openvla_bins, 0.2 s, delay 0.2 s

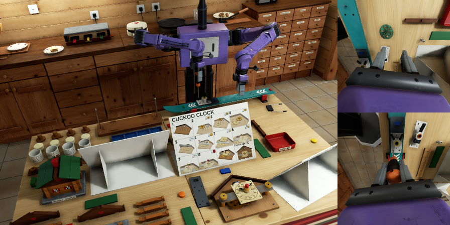R 183 -215 1770, 9 82 56, 42 48 -77, 33. L 418 -125 1661, 6 82 57, 7 57 -82, 42. Base. Camera 1078, -6 -82 -57

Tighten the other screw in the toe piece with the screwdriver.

129 128 128 122 59 80 1 128 128 128 128 128 128 115 128 128 128
